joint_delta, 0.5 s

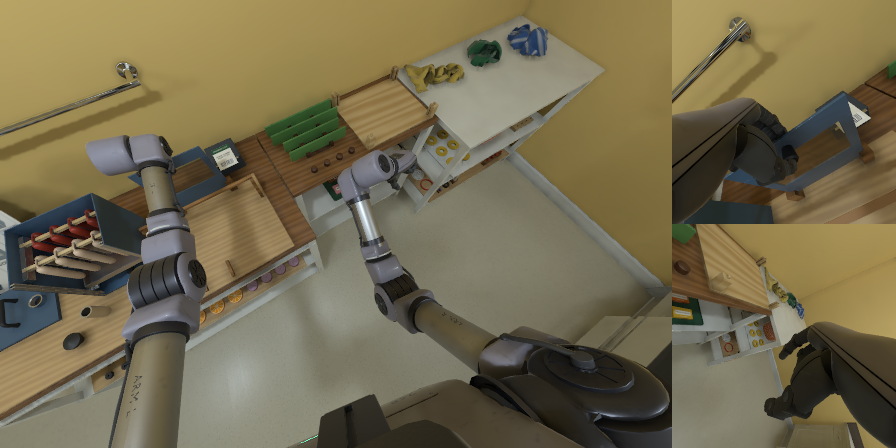R joints 22 -9 88 -57 -89 28, 520 -349 226, -23 -42 -88, 72 -68 14, 40, tips 15 9 124, 24 84 126, 5 44 74, -11 40 66, -27 38 59. L joints 60 3 37 -6 -57 11, 775 329 257, 6 1 -100, -98 -21 -6, 21, tips 15 -29 124, 22 -65 125, 5 -65 125, -12 -41 58, -27 -38 54. Torso joints 611. Base. Camera 213 -19 838, 34 -12 -93, -33 -94 0

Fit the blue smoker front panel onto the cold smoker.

R500500499500500501501t500500500i500500500m500500500r500500500l500501500 L515500648507337482485t504468486i499518494m500517493r500499498l500498497 B500500500
